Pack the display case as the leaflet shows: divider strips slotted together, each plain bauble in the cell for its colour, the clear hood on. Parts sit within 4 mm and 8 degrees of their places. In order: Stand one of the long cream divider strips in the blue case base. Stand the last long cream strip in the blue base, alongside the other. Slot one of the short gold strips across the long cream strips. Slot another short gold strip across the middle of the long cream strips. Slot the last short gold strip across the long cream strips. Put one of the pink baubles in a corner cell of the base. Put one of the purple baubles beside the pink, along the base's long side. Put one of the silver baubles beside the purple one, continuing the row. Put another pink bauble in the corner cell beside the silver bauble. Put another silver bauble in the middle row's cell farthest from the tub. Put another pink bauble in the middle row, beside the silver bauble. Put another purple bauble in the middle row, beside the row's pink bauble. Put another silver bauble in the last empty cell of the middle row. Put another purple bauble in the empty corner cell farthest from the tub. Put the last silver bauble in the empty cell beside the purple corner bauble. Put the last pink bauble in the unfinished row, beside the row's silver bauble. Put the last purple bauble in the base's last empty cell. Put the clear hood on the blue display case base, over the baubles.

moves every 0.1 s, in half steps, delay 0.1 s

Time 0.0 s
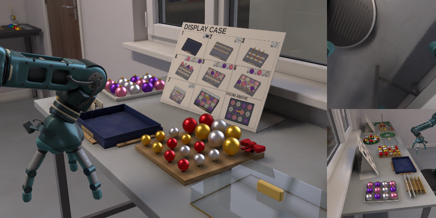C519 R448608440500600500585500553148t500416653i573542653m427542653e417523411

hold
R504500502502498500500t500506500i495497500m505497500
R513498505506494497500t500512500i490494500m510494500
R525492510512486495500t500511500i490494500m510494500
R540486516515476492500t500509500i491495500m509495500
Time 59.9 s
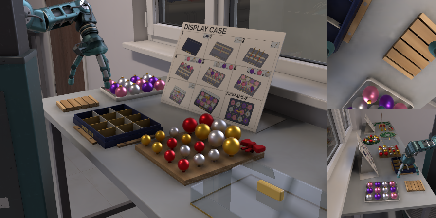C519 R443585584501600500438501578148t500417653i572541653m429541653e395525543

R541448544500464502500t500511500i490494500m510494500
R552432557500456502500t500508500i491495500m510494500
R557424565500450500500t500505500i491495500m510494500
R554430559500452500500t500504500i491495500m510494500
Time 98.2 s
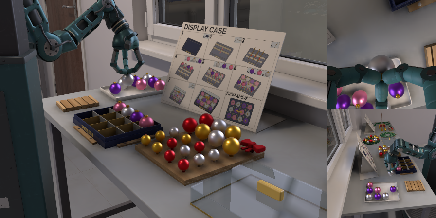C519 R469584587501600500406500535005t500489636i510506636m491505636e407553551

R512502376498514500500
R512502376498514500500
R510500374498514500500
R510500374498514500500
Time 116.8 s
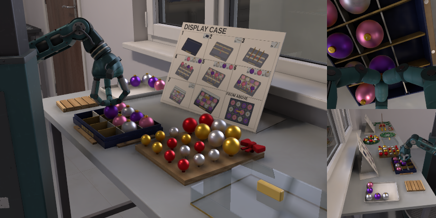C519 R461595538503600500404503528005t500489636i510506636m491505636e379555535

hold
R500500500
R500510500502500500500
R500520502504500500500i495496496m505496496
R500522500504500498500
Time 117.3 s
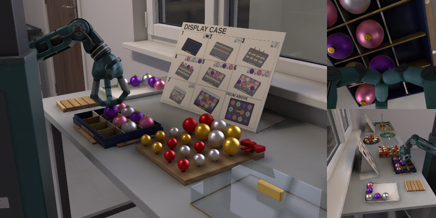C519 R461597538503600501404503528005t500489636i510506636m491505636e378555535

R500516500i495496496m505496496
R500510500i495496496m505496496
Ri495496496m505496496
Ri495496496m505496496
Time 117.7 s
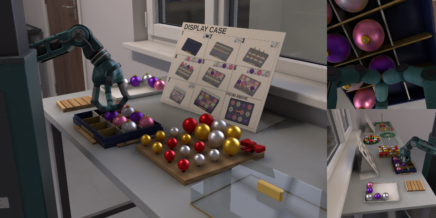C519 R461600538504600502404504528005t500489636i510506636m491505636e377555535

Ri495495496m505496496
Rt500504497i496497497m504497497
Rt500501499i499499499m501499499
Rt500499500i501500500m499500500
Rt500498500i501501500m499501500
Rt500497500i502501500m498501500
Rt500495500i505503500m495503500
Rt500495500
Rt500497500
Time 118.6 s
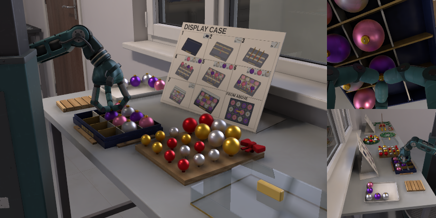C519 R461600538504600502404504528013t500485636i513507636m488507636e377555535

R500496500
R500482500
R500468504
R500466522
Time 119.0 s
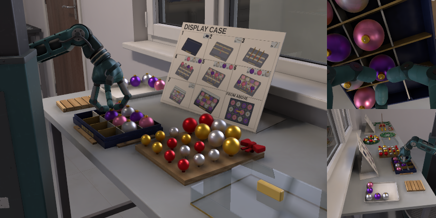C519 R461597538504600502404504528017t500483636i515509636m485508636e378555535

R501470546500500502500
R500482580
R500494606500500502500
R500500623
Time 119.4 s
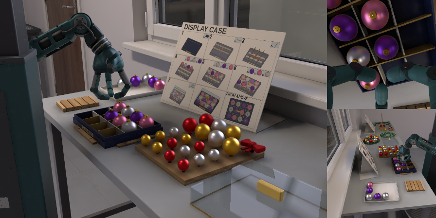C519 R460592551504600502404503528018t500483636i515509636m485508636e384556533

R500500627500500502500
R500500627
R501500629500500502500
R498500627
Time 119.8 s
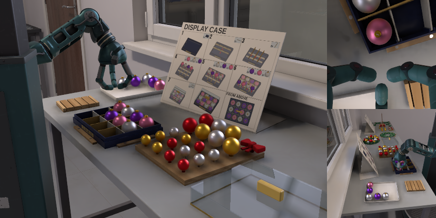C519 R460592579503600501404503528018t500483636i515509636m485508636e397555543

R498500627500500504500
R500500625
R500498627500500502500
R498498627
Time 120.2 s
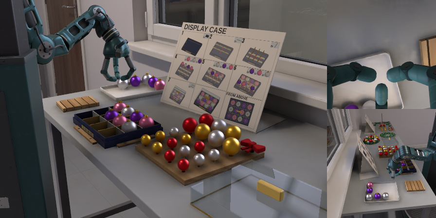C519 R460592606501600500404501528018t500483636i515509636m485508636e407550561

R500498623500498502500
R500498606
R499500587
R500506556
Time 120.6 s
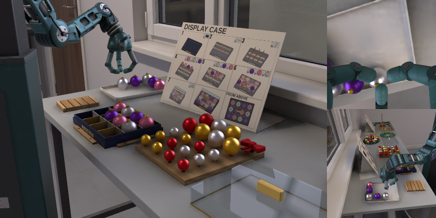C519 R459592631500600499404500528018t500483636i515509636m485508636e412540580

R501508530
R499506512
hold
hold
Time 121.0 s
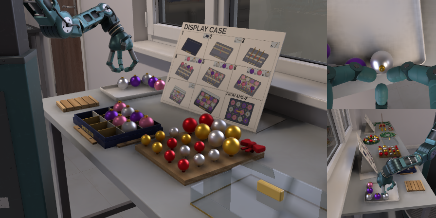C519 R459593638500600500404500528018t500483636i515509636m485508636e413538583

R500500498
R500502498
R500514498
R500526500
R500530500
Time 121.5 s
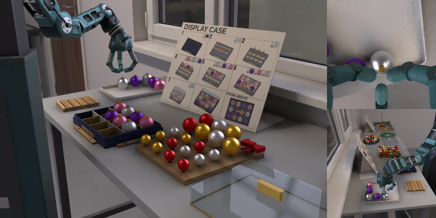C519 R459595637500600500404500528018t500483636i515509636m485508636e413538583

R500528500
R500518500500502500500
hold
R500498500500500500500
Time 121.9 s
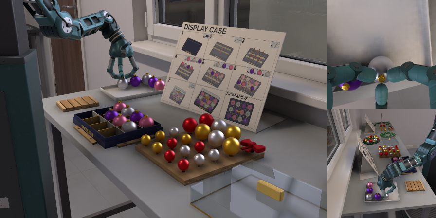C519 R459600637500600500404500528018t500483636i515509636m485508636e413538583

hold
Rt500503500i498499500m502499500
Rt500505500i496498500m504498500
Rt500505500m504498500
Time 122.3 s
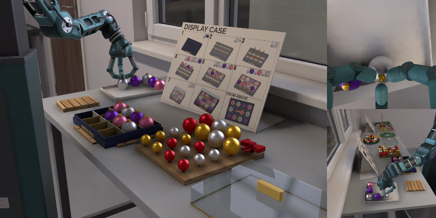C519 R459600637500600500404500528015t500484636i514508636m486508636e413538583

Rt500504500i496498500m504498500
Rt500504500i496498500m504497500
Rt500504500i496498500m504497500
Rt500499500i499500500m501500500
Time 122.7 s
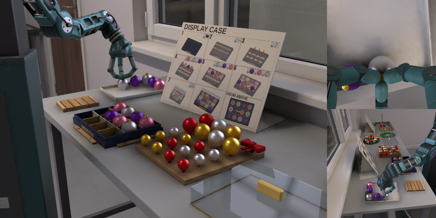C519 R459600637500600500404500528006t500490637i510506637m490506637e413538583

R500502500t500501498i497498497m503498497
R500500500t500502497i495497496m505497495
R500484500i496498497m504498496
R500462498t500503498m504497496
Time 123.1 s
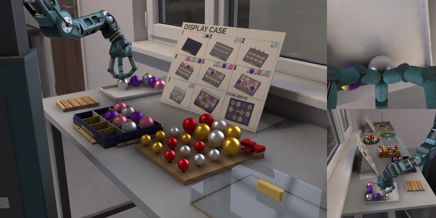C519 R459599637500600500404500528005t500489636i510506636m491505636e413538583

R499442492t500504498i495497496m505497496
R498432480i494497495
R495446446500502500500t500505497i493496495m506496496
R493470410
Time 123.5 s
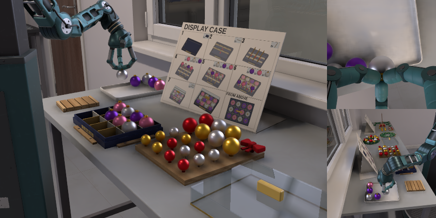C519 R459587634500600501404500528005t500490636i510506636m491505636e412541579

R491488384498504500500
R489498372
R489502368496504502500
R489502370496504502500
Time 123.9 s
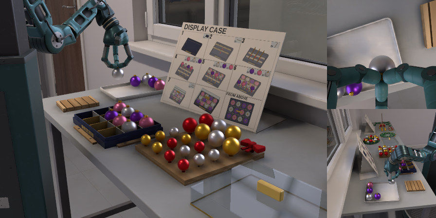C519 R457584609501600500405500531005t500490636i510506636m491505636e406551560

R489500372498504500500
R489500370498504500500
R489502368498504500500
R487502373498504500500
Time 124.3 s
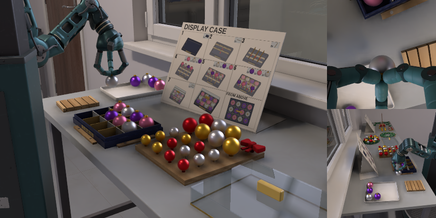C519 R455584581500600500406500533005t500490636i510506636m491505636e396555542

R488500379
R491504390496504498500
R494526416
R494546444
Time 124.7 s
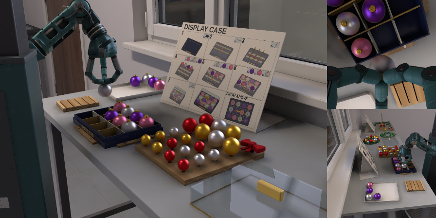C519 R453585556500600499407501536005t500490636i510506636m491505636e384555533

R497550470
R499542490
R500524500
R500508500
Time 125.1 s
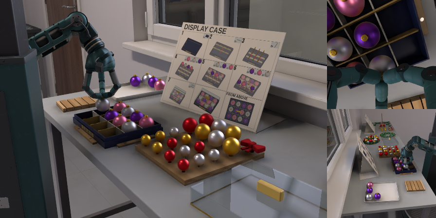C519 R453595550500600498407501536005t500490636i510506636m491505636e379555531

hold
hold
R500510500504500500500
R502520502506500497500
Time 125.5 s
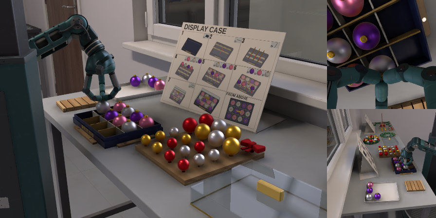C519 R453596550500600499407501536005t500490636i510506636m491505636e378555531

R502522502506500497500
R502516500
R500510500
hold
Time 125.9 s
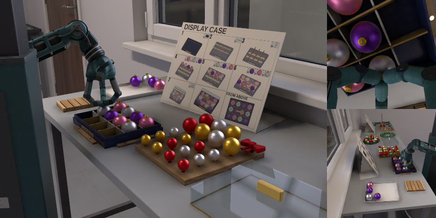C519 R453600550501600502407501536005t500490636i510506636m491505636e376554530

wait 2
Rt500502498i497498497m503498498
Rt500500501i499500500m501500500
Rt500499500i501500500m499501500
Rt500498500i502501500m498501500
Rt500497500i503502500m497502500
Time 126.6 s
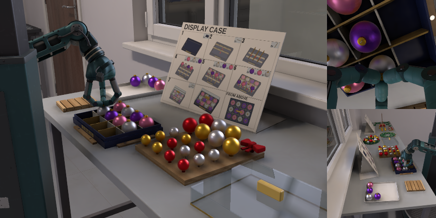C519 R453600550501600501407501536007t500489636i511506636m490506636e376554530

Rt500494500i505503500m495503500
Ri503502500
hold
R500496500
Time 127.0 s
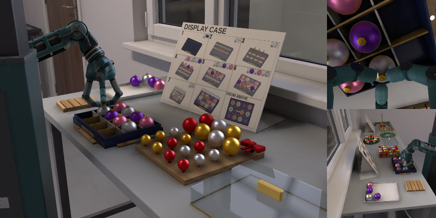C519 R453600550501600501407501536017t500483637i515508636m486508636e376554530

R500482500
R502468504500498500500
R508466519500494500500
R518470538500490500500
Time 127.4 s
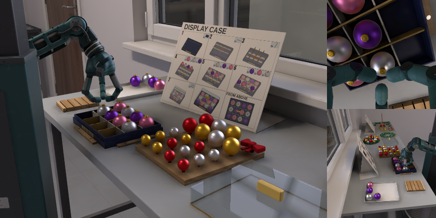C519 R454594552502600502406501534017t500483636i515508636m485508636e379555531

R531482567500480500500
R541494592500474502500
R549500610498470502500
R549500614500468500500
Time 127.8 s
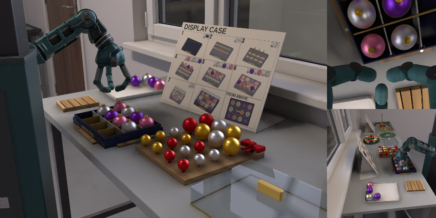C519 R462592571501600501401501517017t500483636i515508636m485508636e393556538

R550500616500466500500
R550500616500466500500
R549498614502468500500
R552498615502468500500
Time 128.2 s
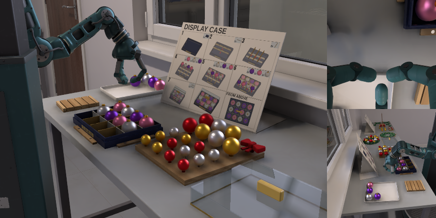C519 R472592596500600500400500492017t500483636i515508636m485509636e408553552

R552500615502468500500
R551500613502468500500
R551500613502466500500
R551500610502468498500
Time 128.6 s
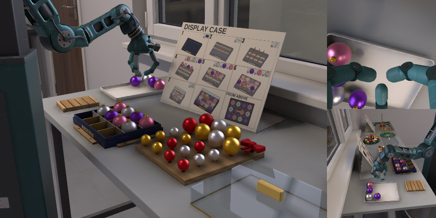C519 R483592621499600499405499468017t500483636i515508636m485509636e421543569

R543500594502474498500
R533500573502478500500
R523504548502486500500
R513508525502494498500
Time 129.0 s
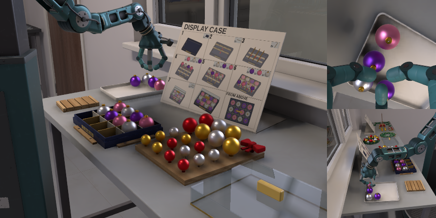C519 R490592638499600499412499453017t500483636i515508636m485509636e431531581

R505508508502498498500
hold
hold
hold
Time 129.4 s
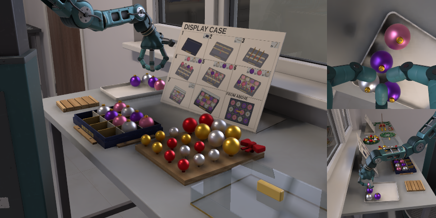C519 R490593639500600500412500452017t500483636i515508636m485509636e431530582

R500500500
hold
R500508500
R500520498
R500528498
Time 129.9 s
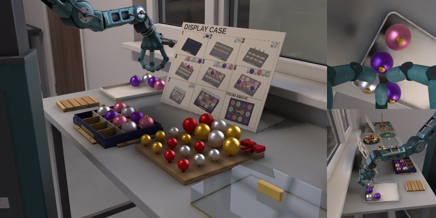C519 R490595639500600500412500452017t500483636i515508636m485509636e431530582

R500530500
R500524500
hold
hold
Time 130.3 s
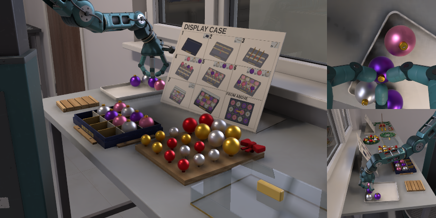C519 R490600639500600500412500452017t500483636i515508636m485509636e432529582

hold
hold
R500500500500498500500t500506500i496498500m504498500
hold
Rt500505500i496498500m504497500
